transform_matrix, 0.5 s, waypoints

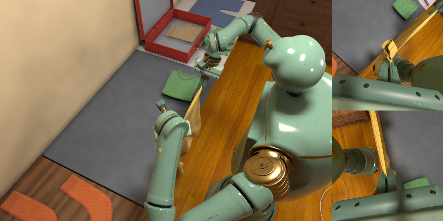R 370 -128 1081, 8 33 -94, 100 0 9, 3. L 368 165 1128, 17 -47 -87, -83 -54 13, 3. Base. Camera 181 622 1862, 27 -57 -78, -90 -44 1
right matrix: -0.028 0.996 0.081 0.370 0.943 0.000 0.332 -0.128 0.331 0.085 -0.940 1.081; gripper: 0.003
left matrix: 0.534 -0.829 0.169 0.368 -0.697 -0.544 -0.466 0.165 0.478 0.131 -0.868 1.128; gripper: 0.003
base: 0.000 0.000 0.000

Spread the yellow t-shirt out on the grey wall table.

right matrix: -0.028 0.996 0.080 0.370 0.943 0.000 0.332 -0.128 0.331 0.085 -0.940 1.037; gripper: 0.005
left matrix: 0.534 -0.829 0.168 0.367 -0.698 -0.544 -0.467 0.166 0.478 0.132 -0.868 1.084; gripper: 0.006
